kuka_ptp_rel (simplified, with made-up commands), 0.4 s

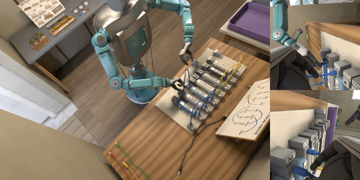R joints 47 22 -50 82 64 -40 -87, 599 -40 108, 75 14 -64, -19 98 0, 9, tips 14 30 124, 15 64 126, 7 43 67. L joints 44 51 -52 112 70 -36 -74, 518 139 168, 76 -15 -63, 18 98 -1, 18, tips 15 -24 124, 15 -70 126, 6 -43 74. Torso joints 358. Base. Camera 877 -517 1147, -46 21 -87, 69 70 -20

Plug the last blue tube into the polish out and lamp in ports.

R: GRIP(1.9)
R: SET_thumb({thumb_x 0.6, thumb_y 5.1, thumb_z 0.0})
R: SET_index({index_x 0.1, index_y -5.4, index_z 0.1})
R: SET_middle({middle_x 0.1, middle_y 0.6, middle_z 7.0})
L: PTP_REL {A1 0.00, A2 -0.01, A3 0.00, A4 0.02, A5 -0.05, A6 -0.02, A7 0.05}
L: GRIP(17.6)
